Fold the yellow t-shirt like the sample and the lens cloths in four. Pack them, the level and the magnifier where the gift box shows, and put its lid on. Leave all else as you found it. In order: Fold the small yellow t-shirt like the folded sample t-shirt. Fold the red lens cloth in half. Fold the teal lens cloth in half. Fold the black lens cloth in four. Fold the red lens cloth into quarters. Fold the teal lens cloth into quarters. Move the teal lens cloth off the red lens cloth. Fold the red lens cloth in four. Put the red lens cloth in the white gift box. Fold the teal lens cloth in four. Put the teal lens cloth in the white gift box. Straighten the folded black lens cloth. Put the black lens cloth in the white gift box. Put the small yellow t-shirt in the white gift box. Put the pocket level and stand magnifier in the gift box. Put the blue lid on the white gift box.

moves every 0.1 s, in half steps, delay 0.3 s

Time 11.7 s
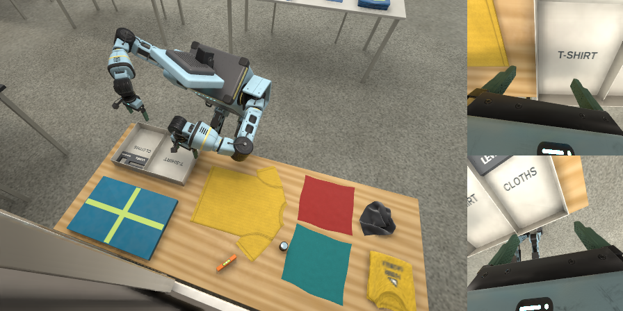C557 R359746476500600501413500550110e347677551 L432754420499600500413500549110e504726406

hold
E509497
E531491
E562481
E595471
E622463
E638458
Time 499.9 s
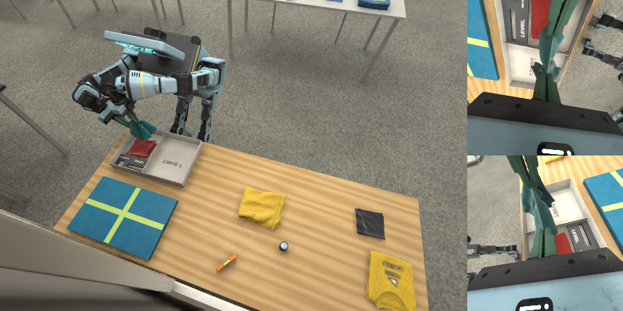C557 R357734449576560475468500405002e279731525 L372718444516599495532499595003e435682468

B501509500
B501511500
B502514500
B502517500
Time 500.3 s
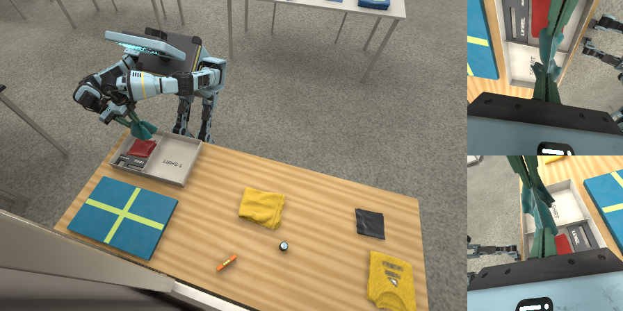C557 R359734448576560475468500405002e281731524 L374718443516599495532499595003e436682468

B502520500
B503522500
B503524500
B503526500
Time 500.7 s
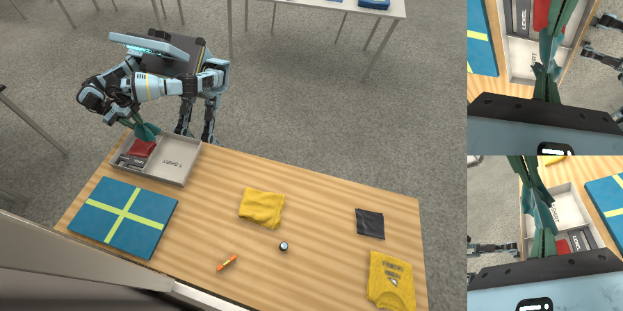C557 R365734445576560475468500405002e286731521 L380718440517599495532499595003e442682465

B503528500
B503529501
B503531501
B504533500
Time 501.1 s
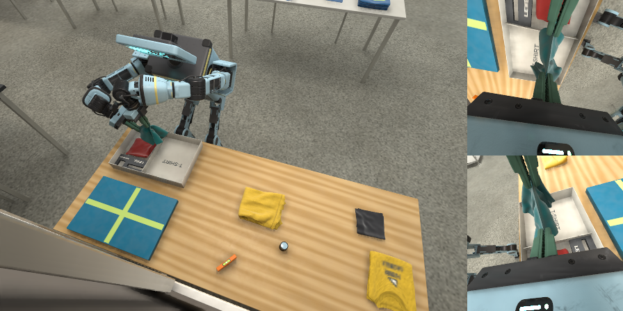C557 R375734441576560475468500405002e296731517 L390718436517599495532499595003e451682461

B504534500
B504535500
B504536500
B505538500
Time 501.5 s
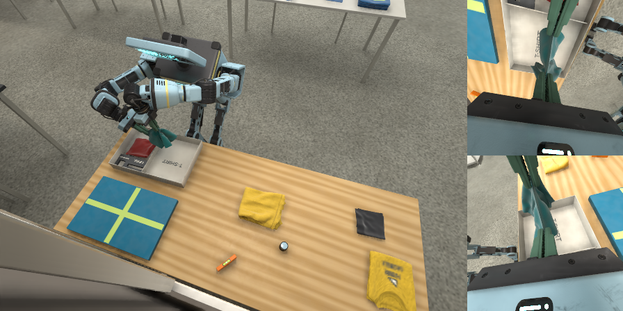C557 R388734435576560475468500405002e308731511 L403718429516599495532499595003e464682455

B505539500
B505539500
B504539500
B504540501
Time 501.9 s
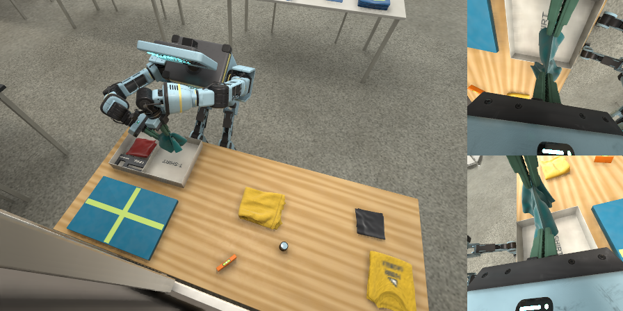C557 R404734426576560475468500405002e327731502 L420718421516599495532499595003e482682446

B504539501
B505539500
B505539500
B505539500
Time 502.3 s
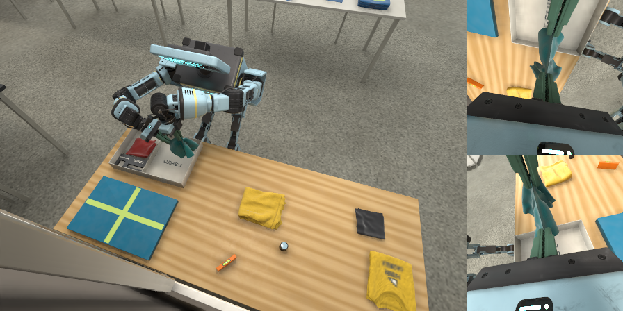C557 R419734420576560475469500405002e338731496 L434718415516599495532499595003e494682440

B504538500
B504537500
B504536500
B504535500
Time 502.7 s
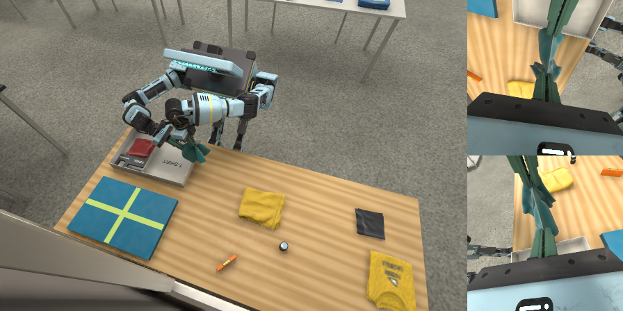C557 R434734412576560475469500405002e354731488 L449718407516599495532499595003e510682433

B504533500
B504531501
B503530501
B503528500
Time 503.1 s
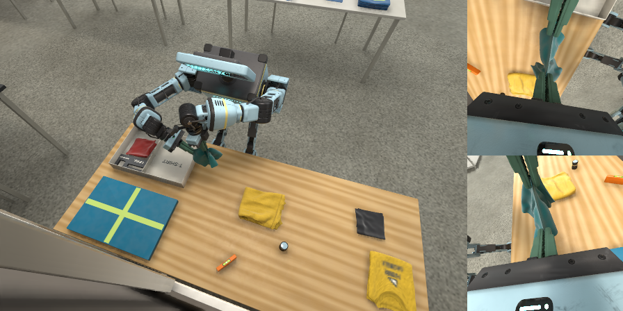C557 R448734405576560475469500405002e369731482 L464718400516599495532499595003e525682426

B503526500
B503524500
B503522500
B502520500
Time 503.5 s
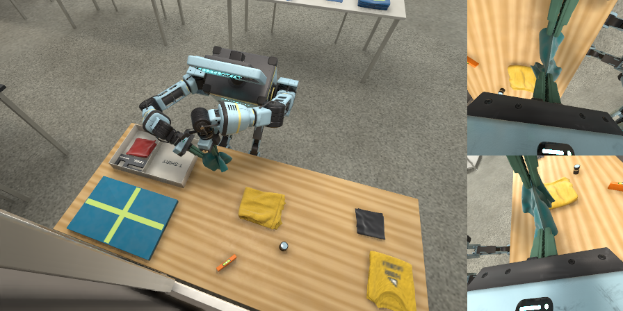C557 R460734400576560475469500405002e381731476 L476718395516599495532499595003e537682420

B502517500
B502515500
B501512500
B501510500
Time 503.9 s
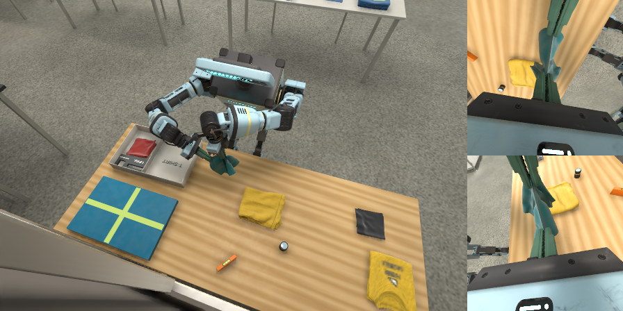C557 R469734396576560475469500405002e390731471 L484718391516599496531499595003e546682416

B501507500
B501504500
hold
hold
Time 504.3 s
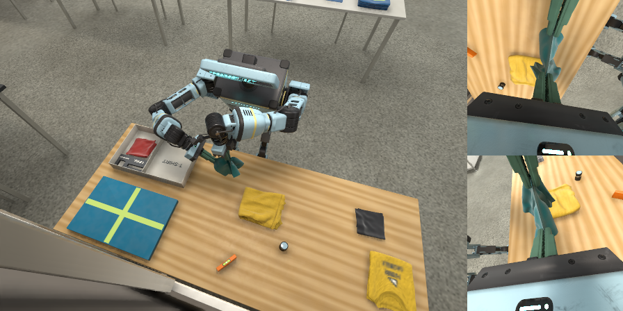C557 R474734394576560475469500405002e396731469 L489718389516599495531499595003e552682413

hold
hold
hold
R500500500500500500500 L500500500500500500500
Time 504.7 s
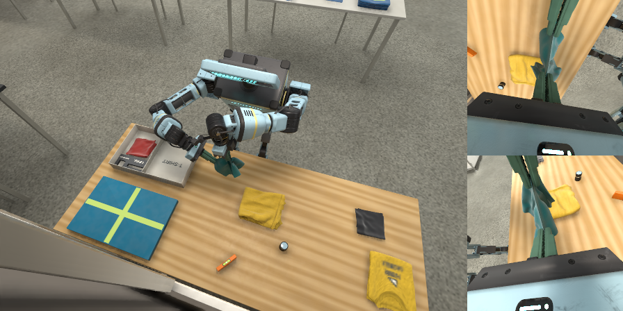C557 R474734393576560475469500405002e396731468 L489718388516599495531499595003e552682413

hold
hold
hold
hold
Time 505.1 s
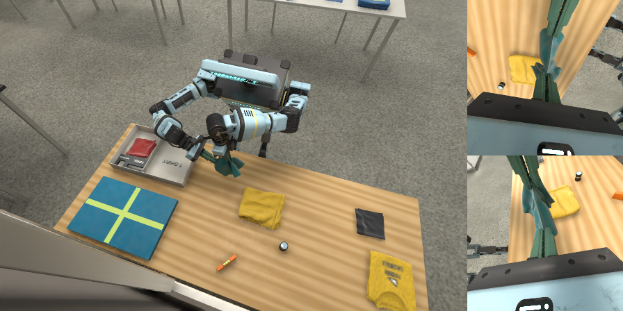C557 R474733393576560475469500405002e396731468 L489718388516599496531499595003e552682413

hold
hold
R498492501501500508500 L502494499501500502500
R497482503502502514500 L503490501500500506500
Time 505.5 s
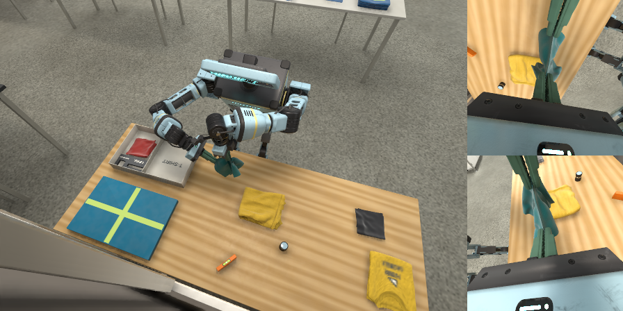C557 R474733393576560475469500405002e396731468 L489718388516599496531499595003e552682413

R498470507503502522500 L505486503499500511500
R498462507505500528500 L507482502501500515500
R498456507506500530500 L508480504501500516500
R498456507506502530500 L506480504501500515500
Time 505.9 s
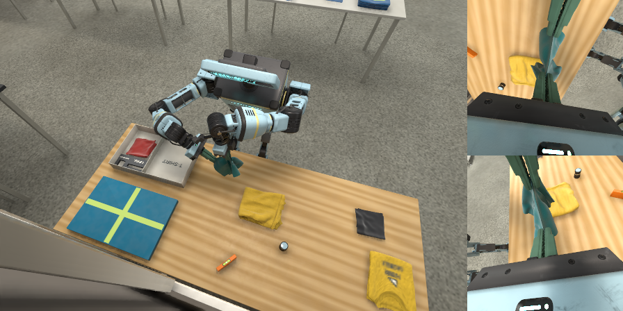C557 R473731394572565475468499405002e396728467 L489716389513599496532500595003e553682413

R496456508504502530500 L505482503501500515500
R496456508504500530500 L503482503501500515500
R496456508506500530500 L505480503501500515500
R498456507506502532500e540432487 L505480503501500516500
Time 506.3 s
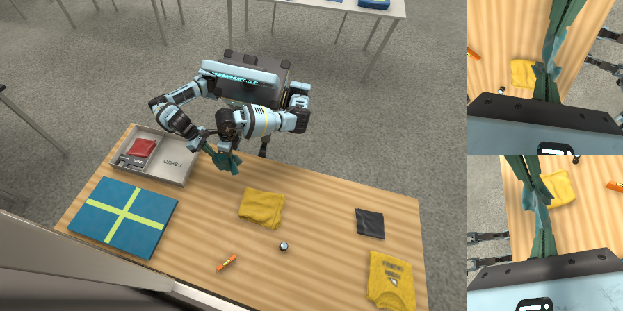C557 R473722395555581478468496405002e401715463 L491712389502600496532503595003e560681411

R499456504504502530500e541432491 L505484503502502518500
R503456503502502531500 L506488500503502522500
R506458500501502529500 L506492498504502526500e551508489
R509460497501504529500 L506496498505502528500
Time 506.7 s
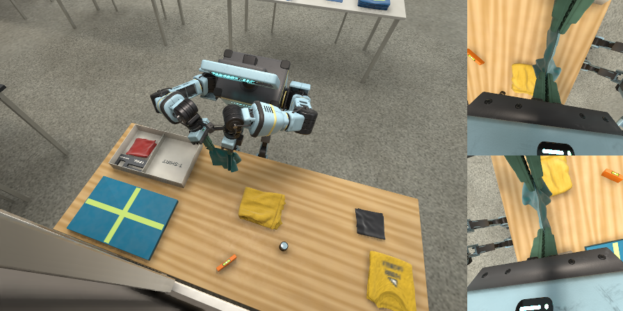C557 R472710397532593481468491406002e411697459 L492708390488599497531507595003e569681409

R511460496499504530500 L506498498505502528500
R511460496499504528500 L508500497506502530526
R509466497501502521500 L511510496508502529500
R509474497502502512500 L519522494509502528532
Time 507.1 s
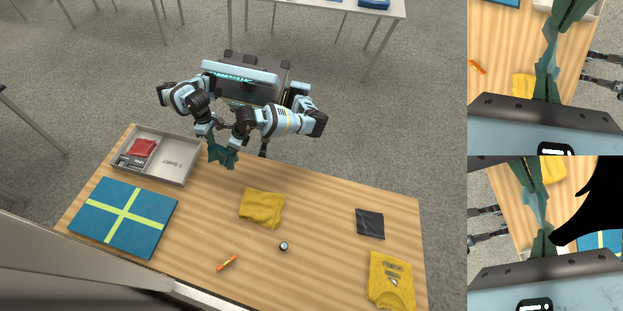C557 R474701396510598481469485406002e423685456 L493706390468595501531510594003e580684407

R506482498 L530528490513502525500
R502486499 L542530486513502525511
R500490500 L546530487512504523500e572550501
R502492499 L544534487511504522503
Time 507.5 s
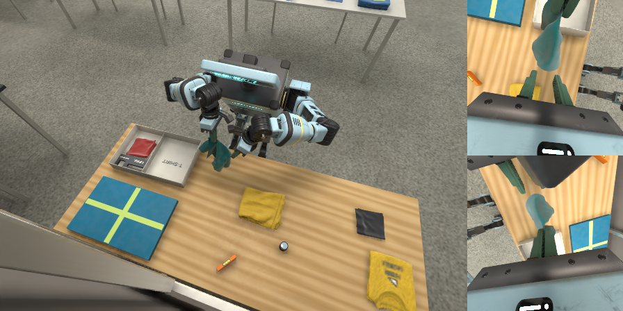C557 R476695396499598482469482407002e431680456 L497710388449585508531510595037e594694403

R500494500 L534542489510502518500
R500498500 L527552491511500515500
L523556494511500513500
L523558494508500512504
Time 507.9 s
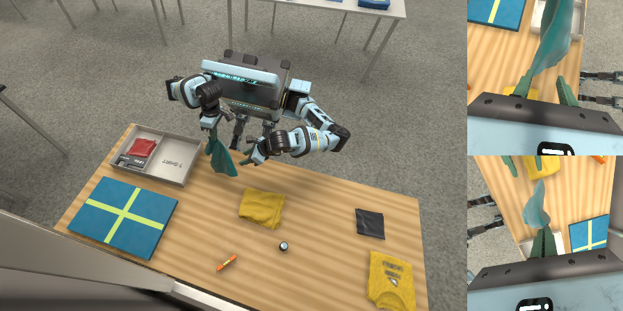C557 R476693396499598482469482407002e432679456 L507718385436575516531507595047e608706404

L523556494508500512500
L523554494508502512503e532538513
L523556492508502512500e535536518
L523556492508500512500
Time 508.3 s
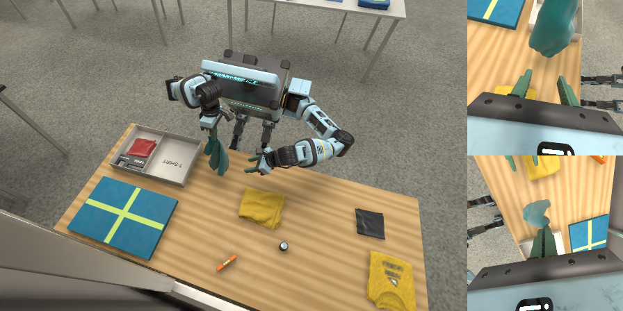C557 R476693396499598482469482407002e432679456 L512730384429567521531503595051e616717406

L519544494506500511500
L513532496504500507500
L506516500503500503500
L502504499501500502504
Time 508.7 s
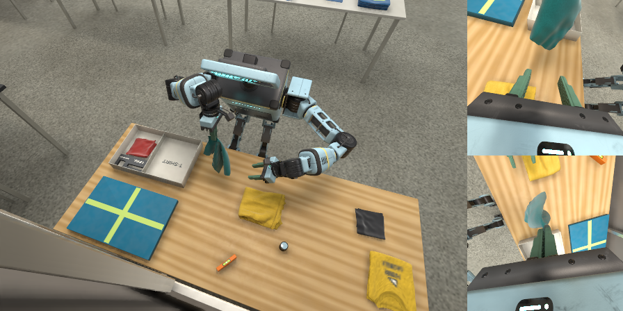C557 R476693396499598482469482407002e432679456 L516740382424560524531501595054e621723408

L500500500
hold
L500500500500500500497
hold
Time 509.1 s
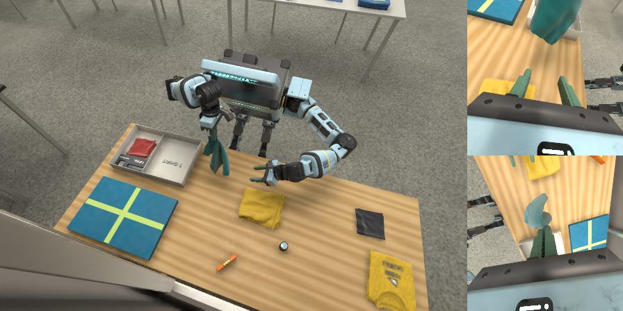C557 R476693396499598482469482407002e432679456 L517743382422557525531500595058e624726410

hold
hold
hold
hold
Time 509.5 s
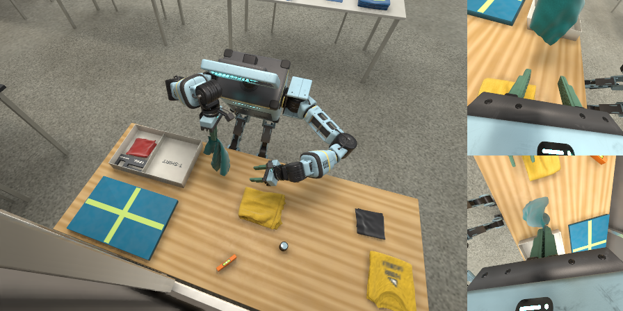C557 R476693396499598482469482407002e432679456 L517743382422557525531500595055e624726410

hold
hold
hold
hold
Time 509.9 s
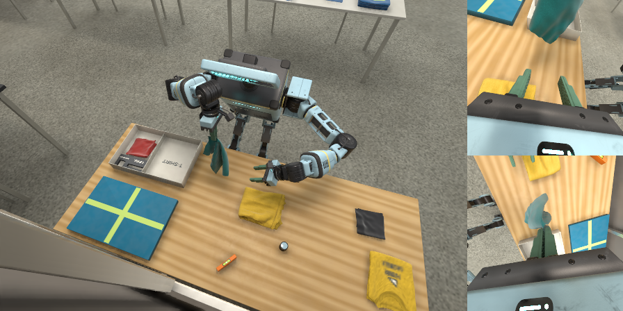C557 R476693396499598482469482407002e432679456 L517743382422557525531500595055e624726410

hold
hold
hold
hold
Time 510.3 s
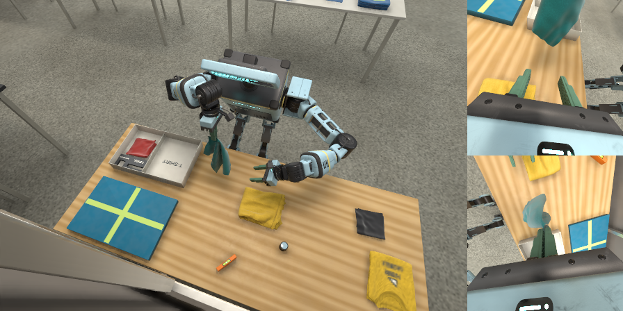C557 R476693396499598482469482407002e432679456 L517743382422557525531500595055e624726410

hold
hold
hold
hold
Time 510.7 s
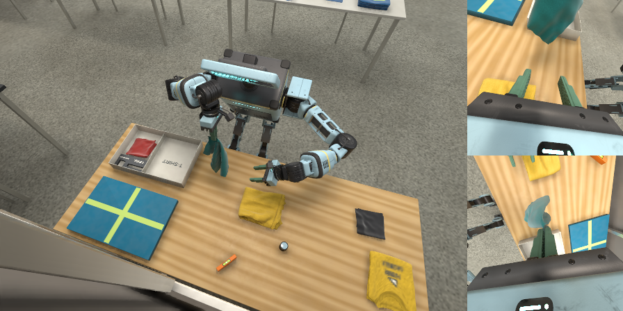C557 R476693396499598482469482407002e432679456 L517743382422557525531500595055e624726410

hold
hold
hold
hold
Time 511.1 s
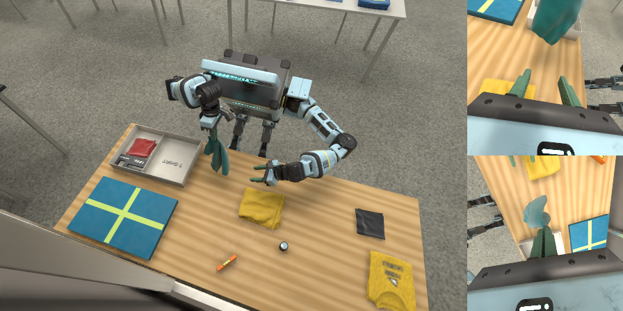C557 R476693396499598482469482407002e432679456 L517743382422557525531500595055e624726410

hold
hold
hold
hold
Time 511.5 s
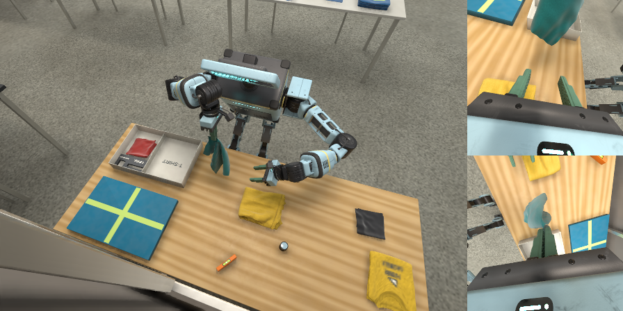C557 R476693396499598482469482407002e432679456 L517743382422557525531500595055e624726410

hold
hold
hold
hold
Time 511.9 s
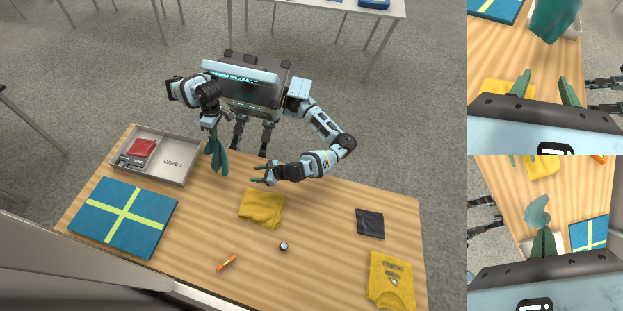C557 R476693396499598482469482407002e432679456 L517743382422557525531500595055e624726410

hold
hold
hold
hold
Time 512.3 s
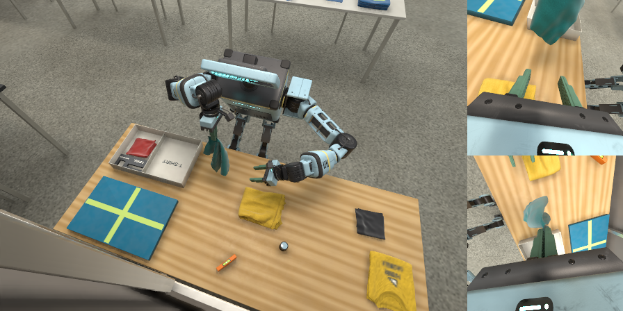C557 R476693396499598482469482407002e432679456 L517743382422557525531500595055e624726410

hold
hold
hold
hold
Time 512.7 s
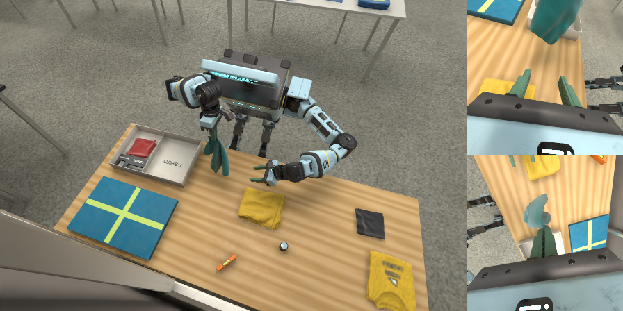C557 R476693396499598482469482407002e432679456 L517743382422557525531500595055e624726410

R499500498499506498500 L500498500
R499500498501516497500 L500496500
R497500499501526496500 L498492501501500502500
R499500498501534496500 L498490501
